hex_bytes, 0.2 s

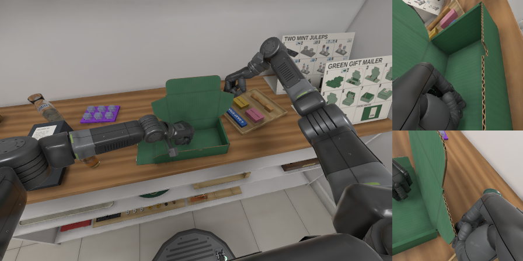R 146 431 532, -12 92 -38, -83 11 55, 0, tips 21 44 81, 17 48 125, 6 43 75, -10 41 66, -22 39 60. L -33 570 410, 8 99 15, -82 15 -56, 0, tips 21 -44 80, 17 -46 124, 6 -44 75, -10 -40 66, -22 -39 60. Base. Head -12 48. Camera 1385, 1 77 64, 100 -1 0

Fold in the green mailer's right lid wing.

85678C83B72D87C8ECFFF8008008008008008008008008008008008008008008008057FC7FF800800800FFF8008008007FA7DF80C800800800800800800800800800800800800800800
